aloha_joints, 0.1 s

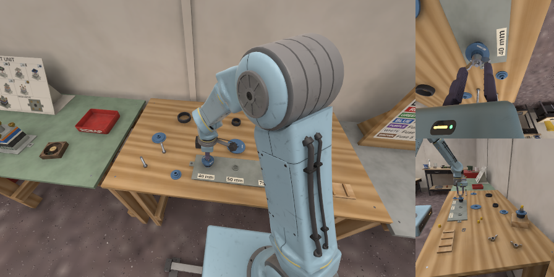R joints -38 25 -4 120 -8 42 -73, 406 242 100, -1 0 -100, -100 -7 1, 32. Torso joints 508. Base. Camera 17 194 653, 65 8 -76, 12 -99 0
[-0.663, 0.431, -0.069, 2.088, -0.132, 0.738, -1.274, 0.45, 0.508, 0.000, 0.000, 0.000]

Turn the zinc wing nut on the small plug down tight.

[-0.531, 0.426, 0.075, 2.098, -0.227, 0.721, -1.678, 0.45, 0.508, 0.000, 0.000, 0.000]
